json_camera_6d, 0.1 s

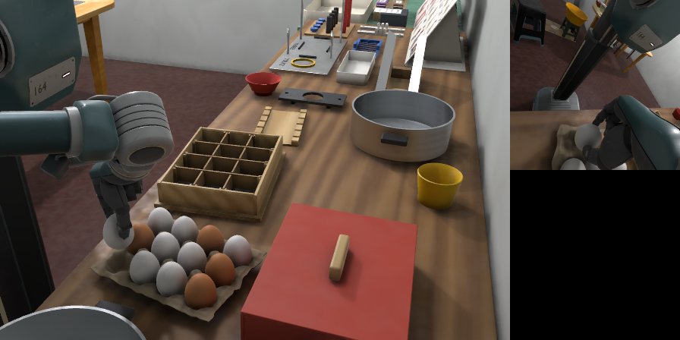R -211 81 790, 0 87 50, -57 -41 71, 19, tips 15 23 124, 15 71 125, 6 43 67, -10 40 60, -21 40 54. Base. Camera 566, 0 -86 -50
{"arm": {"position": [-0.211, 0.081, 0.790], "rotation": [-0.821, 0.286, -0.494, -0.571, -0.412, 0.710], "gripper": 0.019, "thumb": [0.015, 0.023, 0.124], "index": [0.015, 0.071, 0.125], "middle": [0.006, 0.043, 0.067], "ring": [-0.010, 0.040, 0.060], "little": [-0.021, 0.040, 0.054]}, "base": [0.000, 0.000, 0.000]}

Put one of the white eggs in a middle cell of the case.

{"arm": {"position": [-0.194, 0.043, 0.807], "rotation": [-0.826, 0.283, -0.488, -0.564, -0.416, 0.714], "gripper": 0.004, "thumb": [0.017, 0.045, 0.118], "index": [0.018, 0.050, 0.119], "middle": [0.006, 0.043, 0.065], "ring": [-0.010, 0.040, 0.058], "little": [-0.021, 0.040, 0.052]}, "base": [0.000, 0.000, 0.000]}
